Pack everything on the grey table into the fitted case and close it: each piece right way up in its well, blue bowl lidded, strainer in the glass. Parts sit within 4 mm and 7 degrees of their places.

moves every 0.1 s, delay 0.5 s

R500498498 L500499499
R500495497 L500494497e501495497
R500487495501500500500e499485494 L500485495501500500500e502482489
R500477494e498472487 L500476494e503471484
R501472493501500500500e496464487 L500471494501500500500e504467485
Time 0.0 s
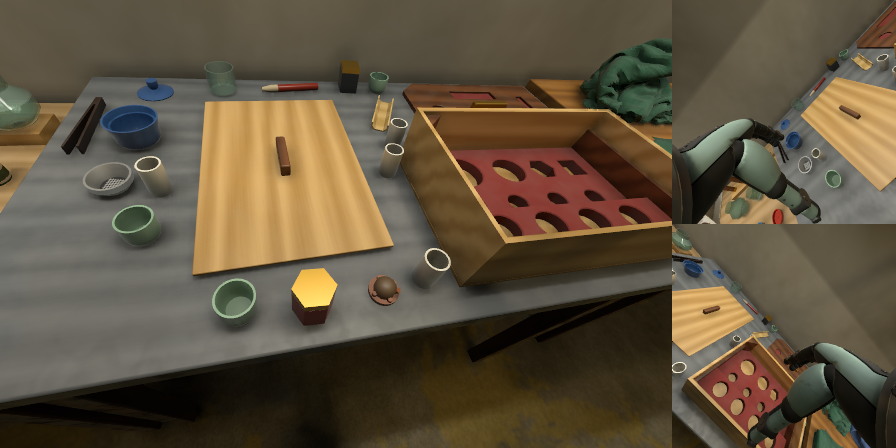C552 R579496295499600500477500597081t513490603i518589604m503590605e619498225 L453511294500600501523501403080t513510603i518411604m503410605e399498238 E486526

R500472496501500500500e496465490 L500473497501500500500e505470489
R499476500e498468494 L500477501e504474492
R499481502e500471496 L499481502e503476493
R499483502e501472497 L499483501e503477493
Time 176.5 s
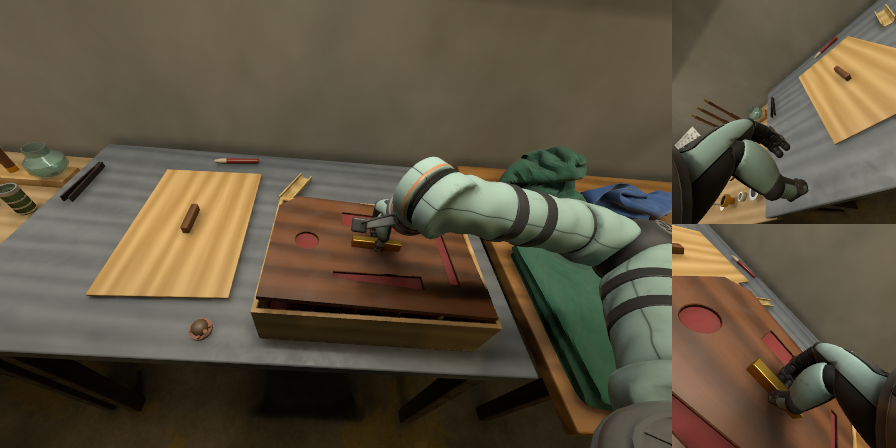C547 R526599330495600493499507600009t512528604i517550605m503550606e602567303 L382589296501600500532499405042t512488605i518433605m503433605e371535202 E481535

R500506498
R500505499
R500504499
R501503499
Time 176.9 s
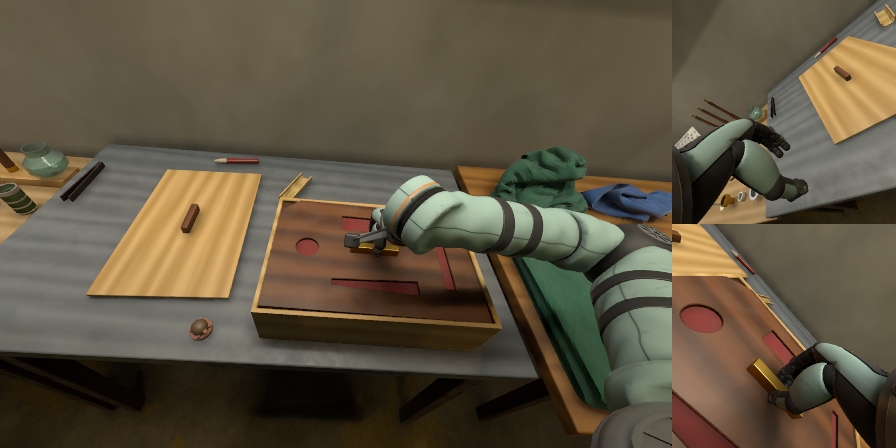C547 R525604330499600498500502600009t512528604i517550605m503550605e600570304 L382589296501600500532499405042t512488605i518433605m503433605e371535202 E481535

R501500499
R500499499
hold
hold
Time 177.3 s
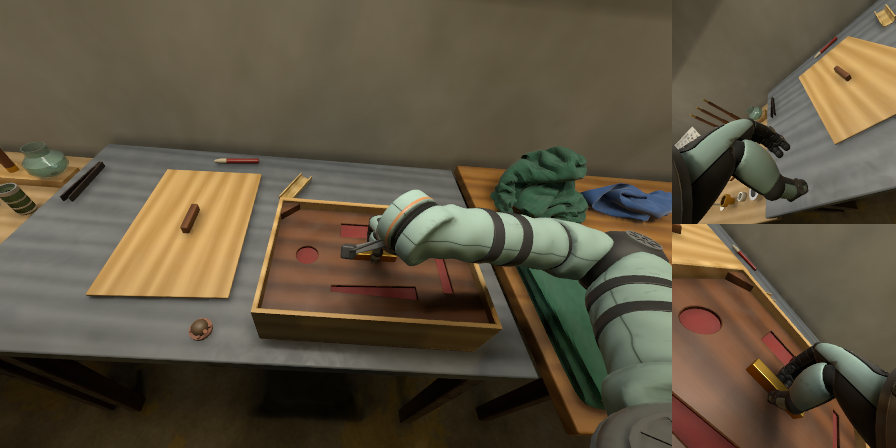C547 R525608330500600498500502600009t512528604i517550605m503550605e600573303 L382589296501600500532499405042t512488605i518433605m503433605e371535202 E481535

R500497499
hold
hold
hold
Rt502515495i500490497 L511503499500504500500
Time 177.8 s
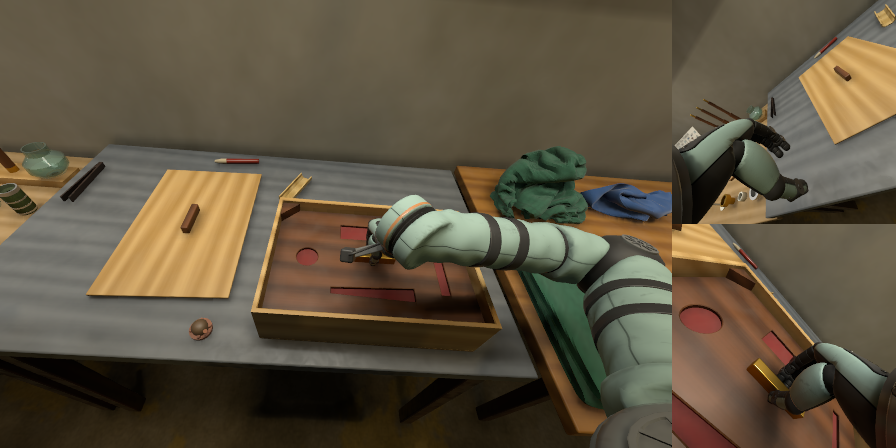C547 R525609330500600498500502600009t512528604i517550605m503550605e600573303 L382589296501600500532499405042t512488605i518433605m503433605e371535202 E481535

R501499499t501507498i500496499m500498499 L524509500500509500500
Rt500499500i500501500m500501500 L536514501500513500500
Rm500501500 L545518503500517500500
Rt499498500i500501500m500502500 L550521503500520500500
Rt500498500i500502500m500502500 L552522503500520500500
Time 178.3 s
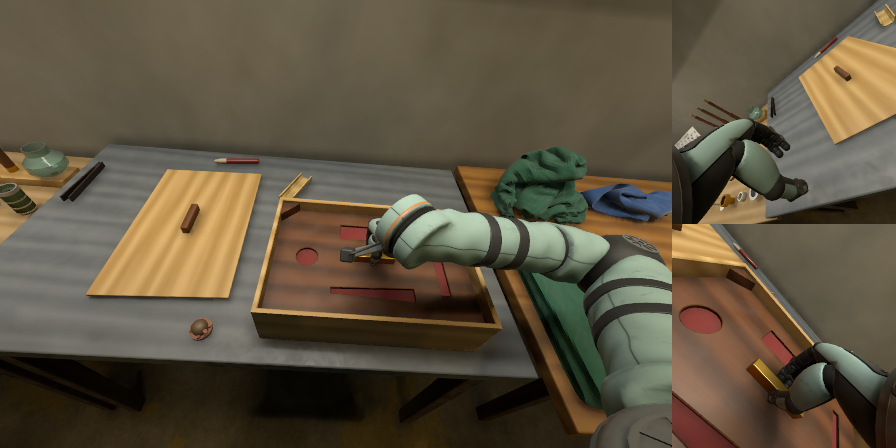C547 R525609330500600498500502600009t512528604i517550606m503550605e600573303 L386591296500600499528499404042t512488605i518433605m503433605e371536202 E481535

Rt500496500i500504500m500504500 L553522503501520500500
L554522503501521499500
Rt500498500 L554522502500521499500
L553522502500520500500
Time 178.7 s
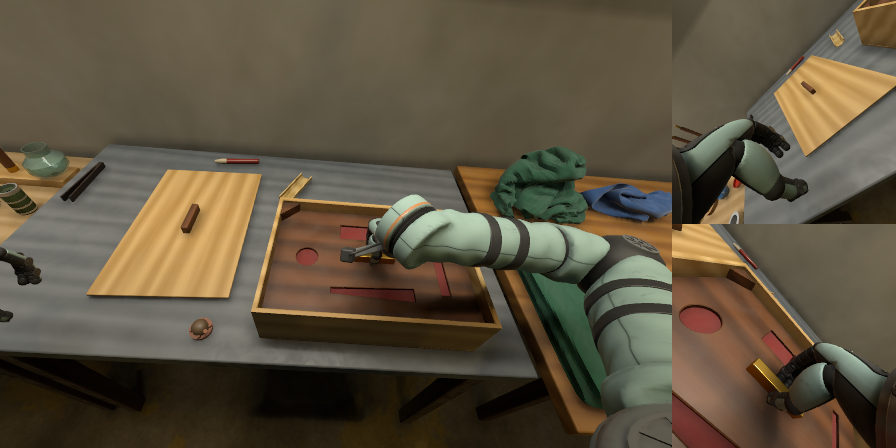C547 R525609330500600498500502600013t512526605i517552606m503552606e600573303 L403599297500600499505499400042t512488605i518433605m503433605e370542209 E481535

L549521503500519500500
R500497499t500499500i501502500m500502500 L544518502500517499500
R501489499 L534513501500513499500e511516523
R502481500501499500500 L522508501501509500500
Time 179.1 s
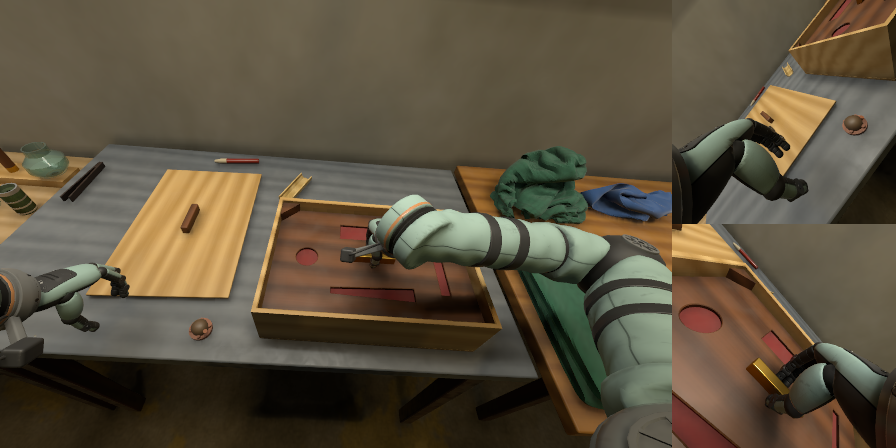C547 R525609330500600498500502600020t512523605i517555606m503555606e600573303 L427609299500600500474500404042t512488605i518433605m503433605e371555222 E481535

R507477505501497500500t500493500i500506500m500506500 L511504500
R513477511500495500500t501488500i500511500m500512500
R522480518500493500500t501487500i500512500m500512500
R529484524501490500500 L500498499
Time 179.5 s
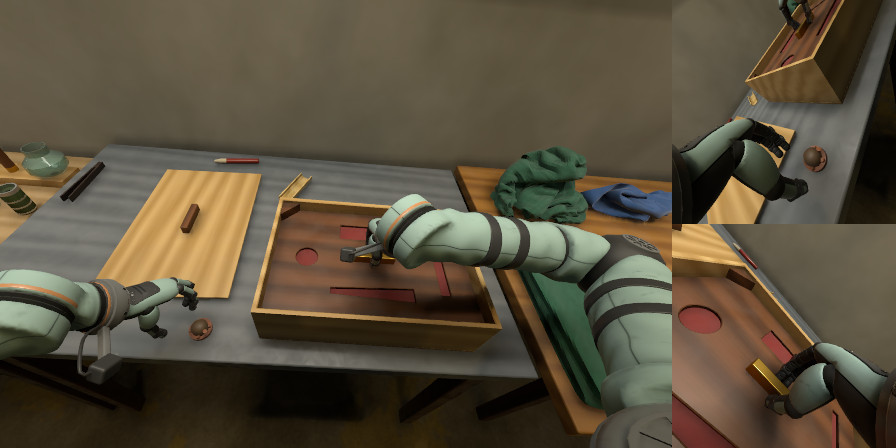C547 R525607330499600498500502600022t512522605i518557606m503557606e600572303 L445618300500600499450499413042t512488605i518433605m503433605e376565234 E481535

R533486527501489500500t500496500e525493477
R534486528501489500500e520494479
R532486527501489500500
R528488524501490499500
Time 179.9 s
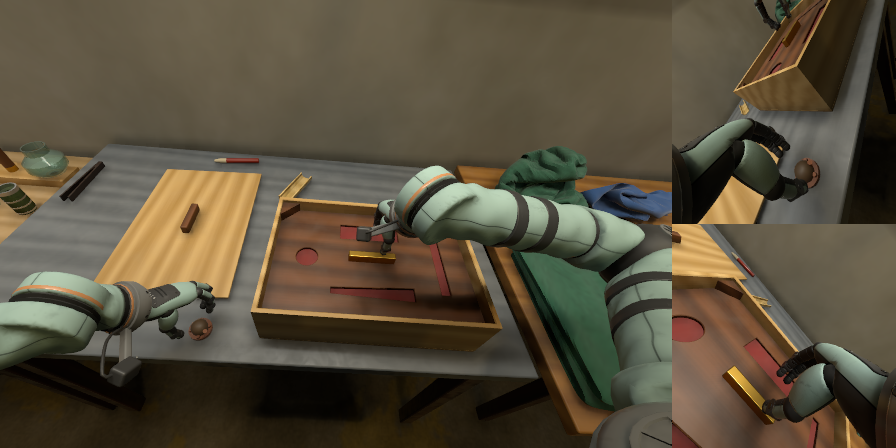C547 R531598335500600498492502600042t513512605i518567606m503567606e607565300 L448619301500600500447500415042t512488605i518433605m503433605e378567236 E481535

R521491517501493499500
R514493511501495500500
R507496505
hold
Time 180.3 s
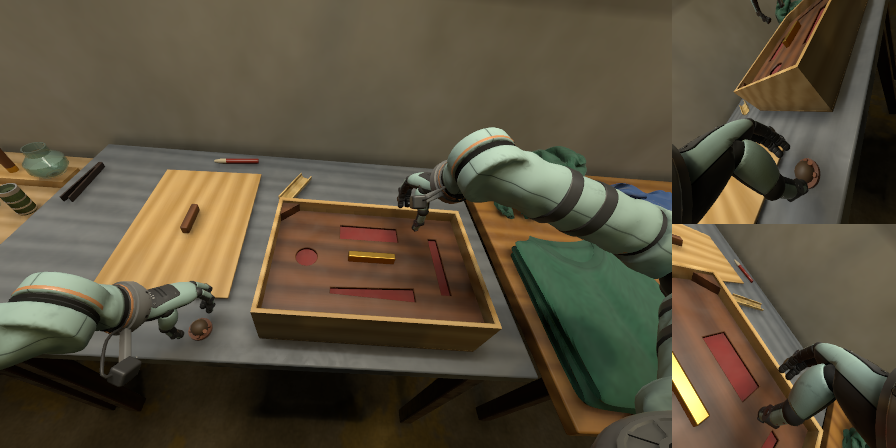C547 R545592348499600499475501597050t513508605i518570606m503570606e616561290 L448619301500600500447500415042t512488605i518433605m503433605e377567236 E481535

R500498499501500499500
hold
hold
hold
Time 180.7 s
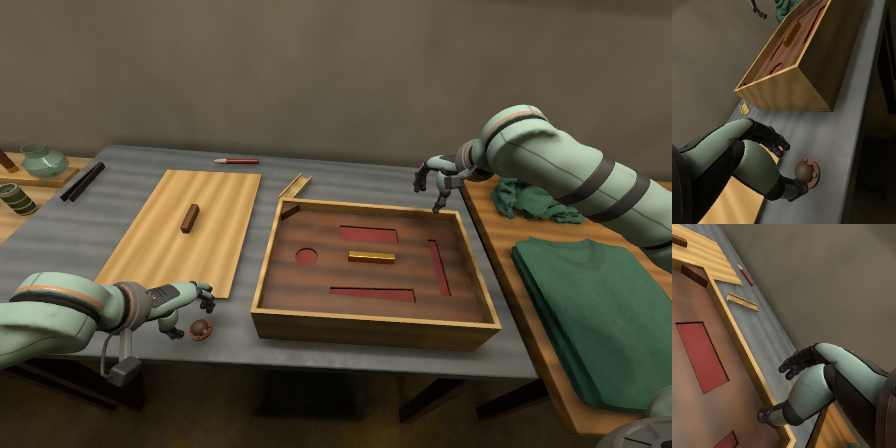C547 R552590354499600500467500595050t513508605i518570606m503570606e618560288 L448619301500600500447500415042t512488605i518433605m503433605e377567236 E481535

hold
L499499499
hold
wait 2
L500507499500501500500t500499500i500501500m500501500
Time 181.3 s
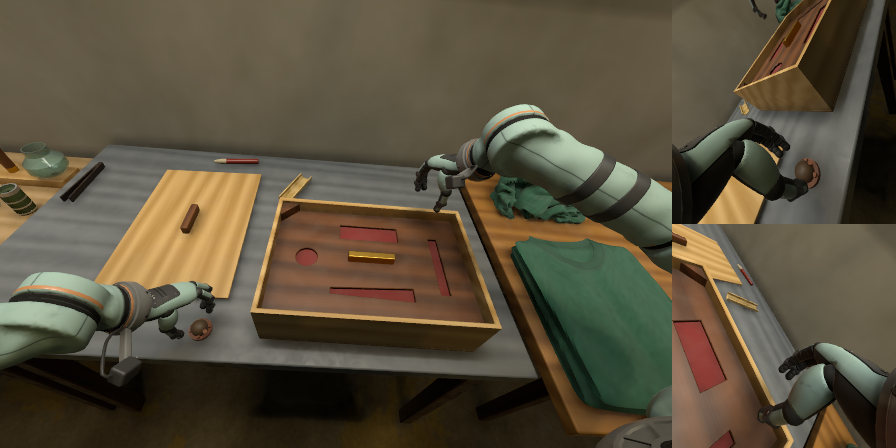C547 R552590354500600500467500595050t513508605i518570606m503570606e618560288 L448619301500600500447500415042t512488605i518433605m503433605e377567236 E481535

L500516499500502499500t501495500i500503500
L500517499t500498500i500502500m500502500
L500514499500500500500t500498500i500502500m500501500
L500508499t500493499i500505499m500503500
Lt500499500i500501500m500500501
